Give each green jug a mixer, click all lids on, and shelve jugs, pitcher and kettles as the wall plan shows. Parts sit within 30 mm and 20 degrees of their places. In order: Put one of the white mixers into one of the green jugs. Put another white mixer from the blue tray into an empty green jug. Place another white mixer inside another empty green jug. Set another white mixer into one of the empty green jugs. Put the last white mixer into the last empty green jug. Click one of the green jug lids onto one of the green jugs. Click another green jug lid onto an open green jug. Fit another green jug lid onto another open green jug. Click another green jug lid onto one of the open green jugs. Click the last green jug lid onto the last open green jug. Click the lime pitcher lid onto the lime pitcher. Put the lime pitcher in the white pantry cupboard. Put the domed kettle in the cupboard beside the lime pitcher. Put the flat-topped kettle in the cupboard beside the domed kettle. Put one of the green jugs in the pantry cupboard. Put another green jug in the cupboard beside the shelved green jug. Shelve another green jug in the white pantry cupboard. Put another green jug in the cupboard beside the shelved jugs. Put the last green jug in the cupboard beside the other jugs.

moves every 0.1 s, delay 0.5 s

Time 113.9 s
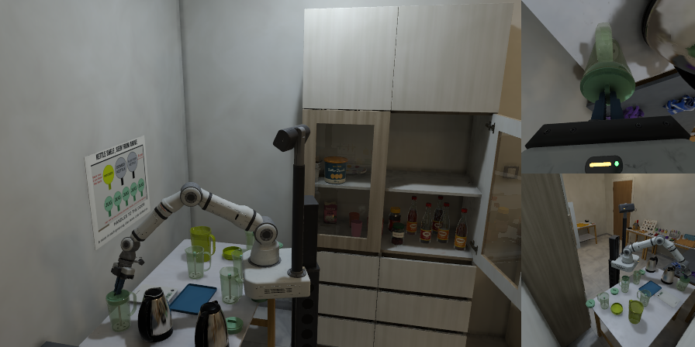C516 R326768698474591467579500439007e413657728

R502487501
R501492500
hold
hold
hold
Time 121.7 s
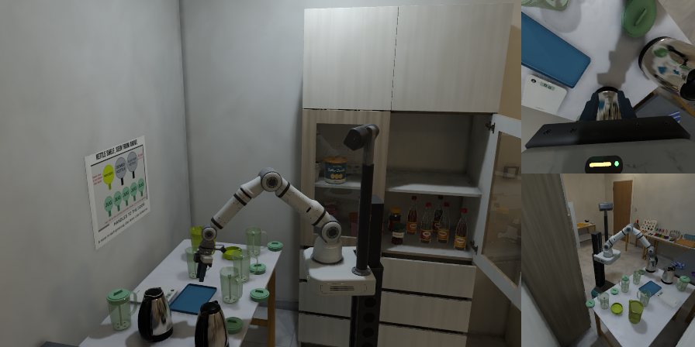C516 R424758707480597487539496408034e506640731

R538536487502519493500
R537535487502518493500
R534532489502517494500
R526524492501513496500
R517515494501508497500
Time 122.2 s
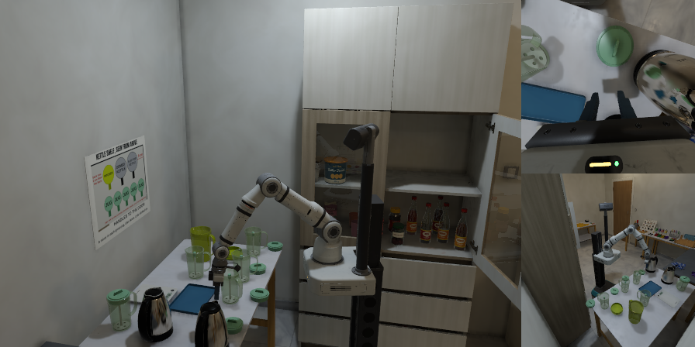C516 R444777700490599495505496400034e505644722

R508506497
hold
hold
hold
R499505501499501500500
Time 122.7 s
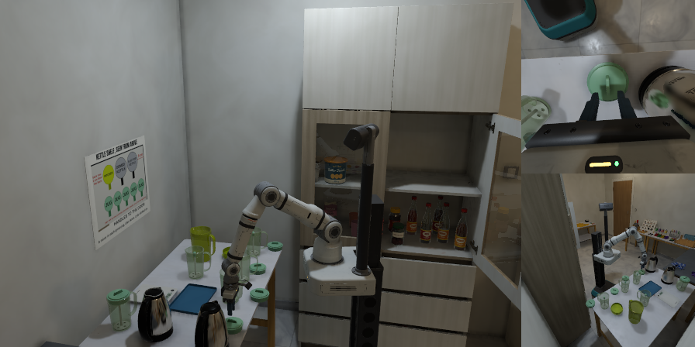C516 R460793694499600500477500403034e502652713

R499511501
R498519501500502500500
R497523501
R498522501500502500500
R498515501
R499507500
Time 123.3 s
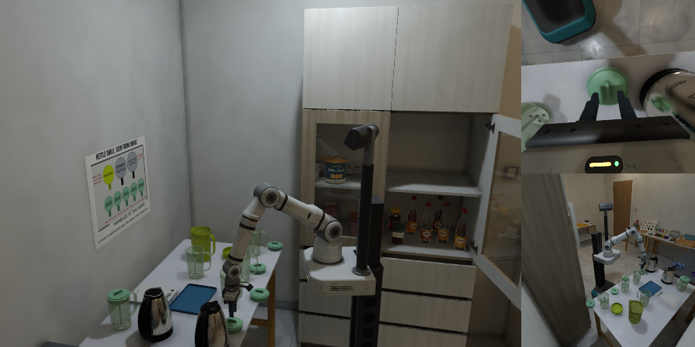C516 R461795694500600500475500403034e502653712

hold
R500500500
R500499500500500500466
hold
hold
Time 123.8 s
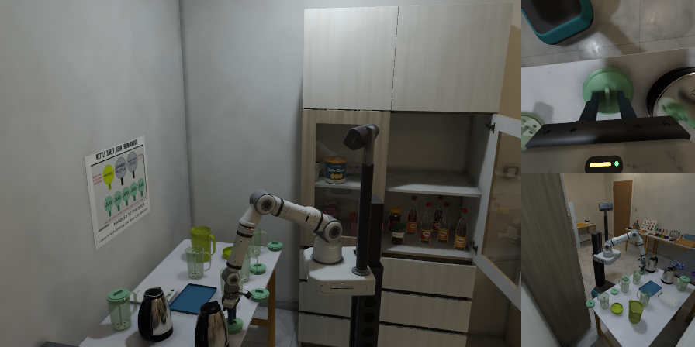C516 R460805694500600500472500404034e497661711

hold
hold
hold
hold
hold
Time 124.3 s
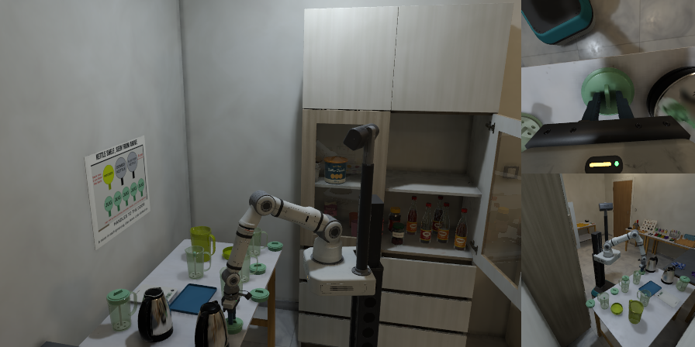C516 R460805694500600500472500404028e497662711

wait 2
R500494501
R500486501
R500474503500501500500
R499463506500502500500
R498456514500505500500
R496454523500507500500
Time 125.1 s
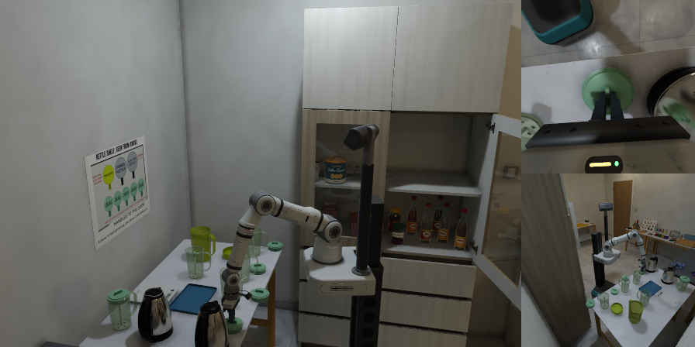C516 R460805694500600500472500404007e497662711

R495455529500509500500
R494456531500510500500
R494456531501511500500
R494456532501511500500
R495458534501511500500
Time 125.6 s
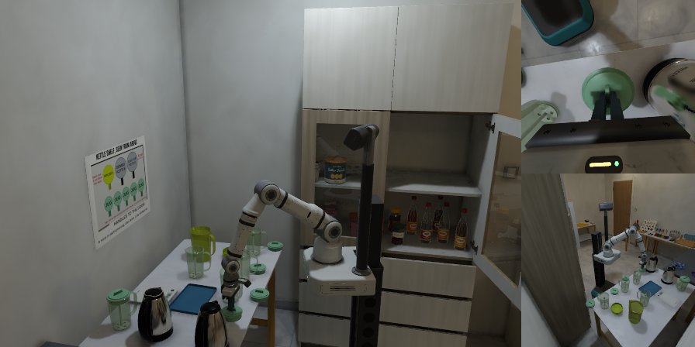C516 R459788698500600500468500405007e503650715

R495462537500511500500
R495469542500512500500
R495475547500512499500
R495483551500513499500
R495489552501513500500
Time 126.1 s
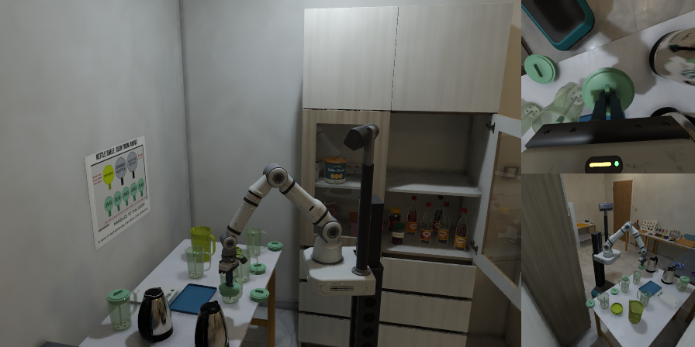C516 R456767713499600500452500412007e512635728

R496494549501512500500
R498496543501510500500
R499497532500507500500
R499498520500505500500
R499499509
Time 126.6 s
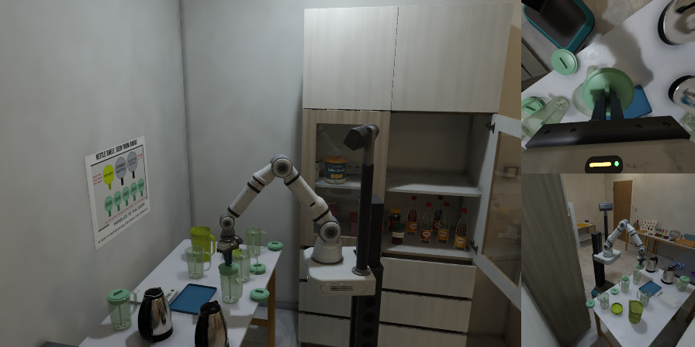C516 R454752738500600499433499426007e520627741

hold
hold
hold
R501505499502500502500
R501511499504500504500
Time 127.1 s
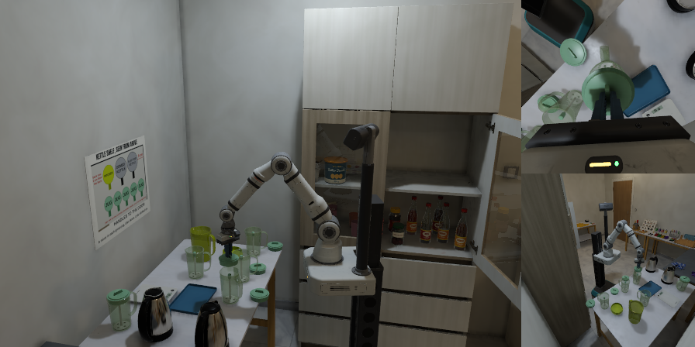C516 R453750755500600499423500436007e520626751

R502520499507499506500
R502525498509499507500
R503525495506499505500
R504520494
R504514497497500498500
R502510499494500495500
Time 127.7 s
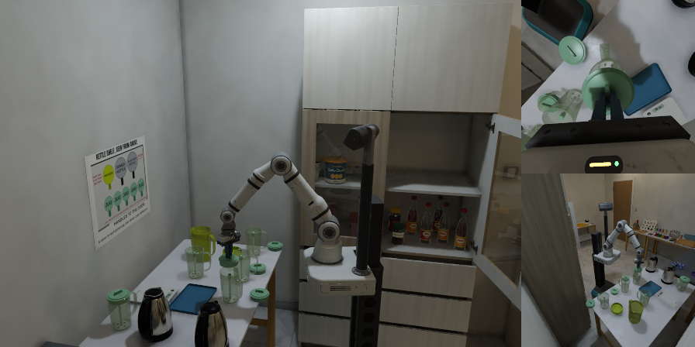C516 R453752755498600502423500436007e520626750

R499509502492500493500
R497511503493500494500
R498514502
R499517501498500499500
R500517500
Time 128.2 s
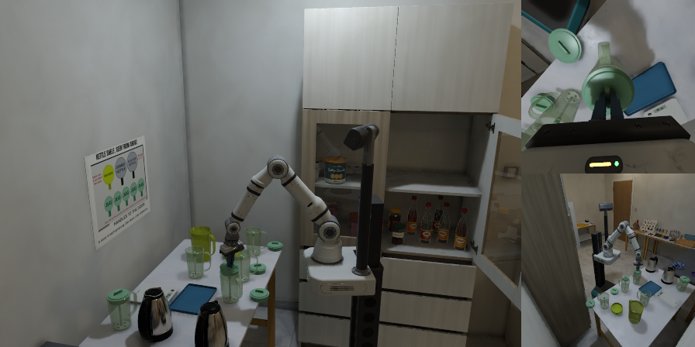C516 R454763754492599509424500435007e515630747

R501519499
R501520499
hold
hold
R501518499
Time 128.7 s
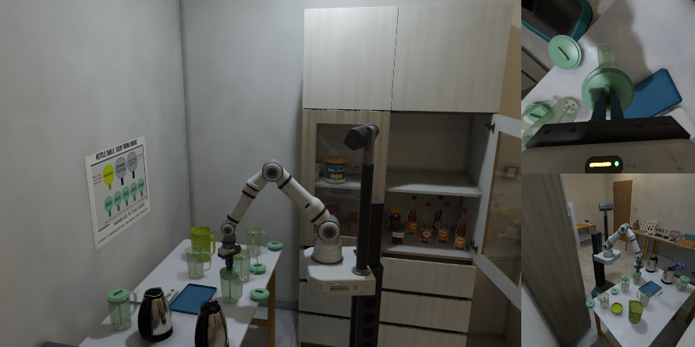C516 R453769755499600500424500435007e510635751

R501514499
R501510499
R501502499
R501494499
R500490499
R500487500
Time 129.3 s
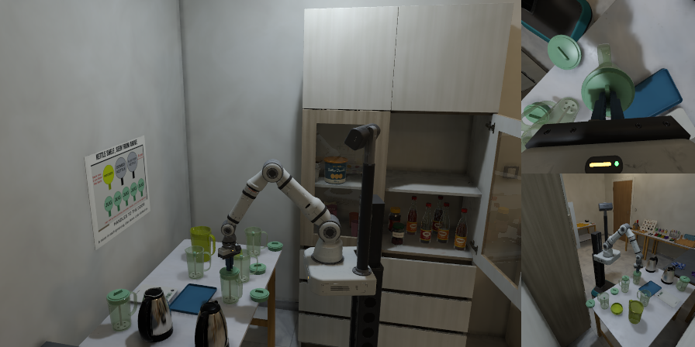C516 R453769755499600500424499435007e509635751

hold
R500497500
hold
hold
R501502500
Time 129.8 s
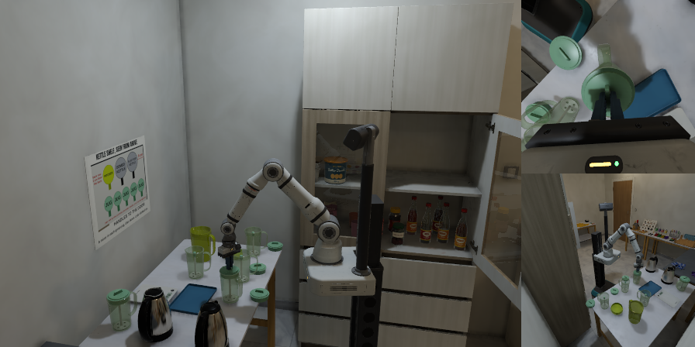C516 R453767754500600500424500435007e511634751

R500506500
R500508500
R500508500500500500527
R500505500
hold
hold
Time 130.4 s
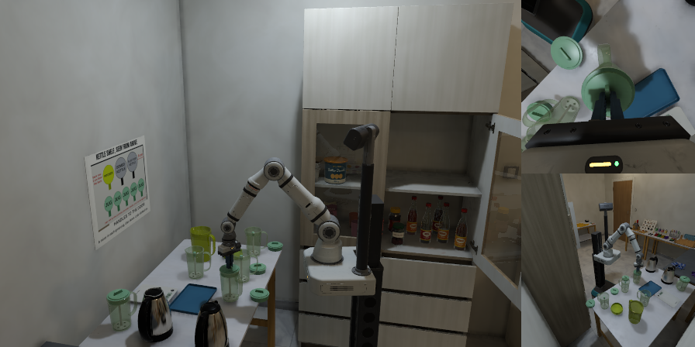C516 R453766754500600500424500435007e512633751

hold
hold
hold
hold
R501494500
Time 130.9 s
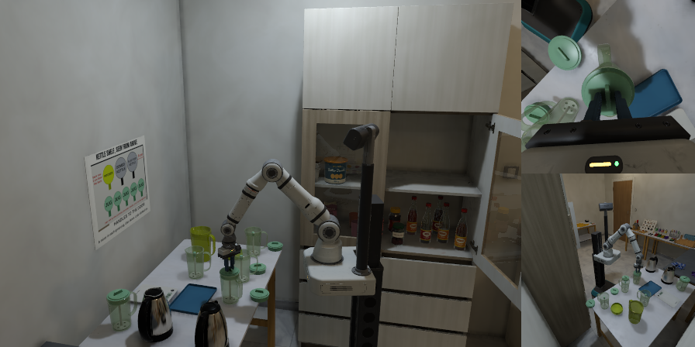C516 R453769754500600500424500435028e510635751

R502487500
R506476501500499500500
R514471501499496500500
R530478501497491499500
R545493502496487497500
R550510503496484495500
R548522504496483494500
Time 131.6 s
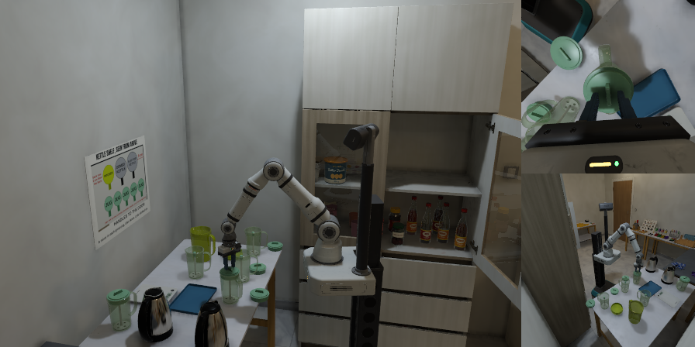C516 R454765754500600500424500435034e511633751

R541533505497484494500
R533540505497486494500
R527545506498486494500
R523547506499487495500
R522544505499488496500
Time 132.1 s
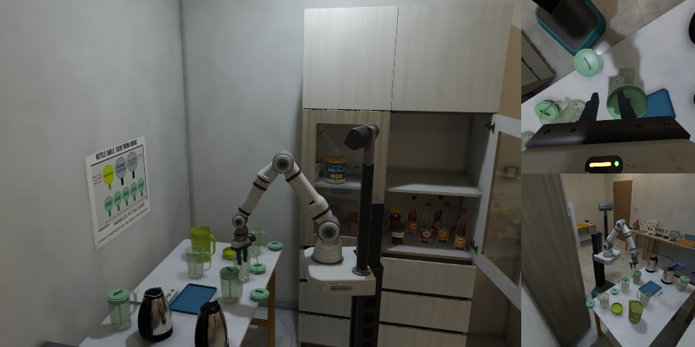C516 R472761755505600495438498421034e522625752

R519538504499490496500
R514527504499492497500
R508517502499495499500
R504507501
hold
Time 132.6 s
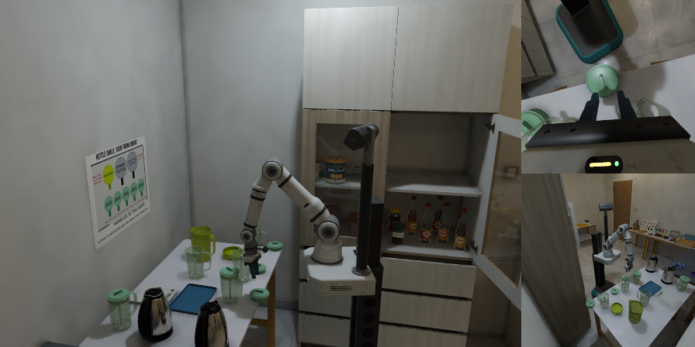C516 R488783758516599493460500408034e511635757

hold
hold
hold
R499504501500502500500
R497510501500504500500
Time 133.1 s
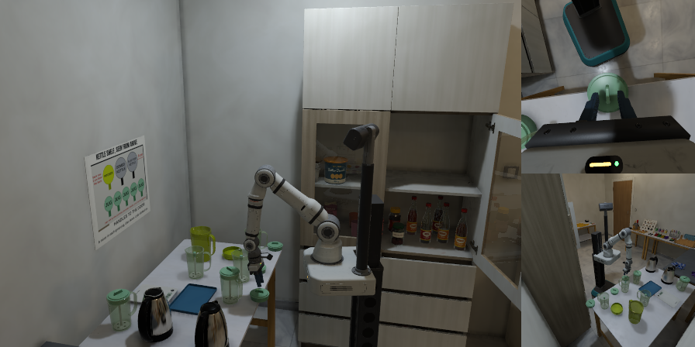C516 R493794760519598493469500405034e502644760

R496519502500505500500
R496525502500505500500
R497523502500504500500
R499516501
R500508501
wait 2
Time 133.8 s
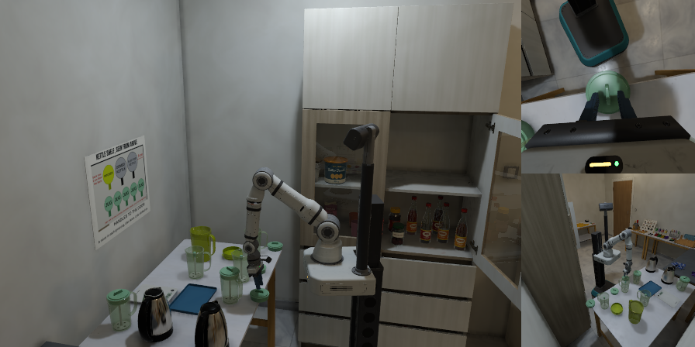C516 R492799760519598492464500407034e499648761

R501499500500500500466
hold
hold
hold
hold
hold
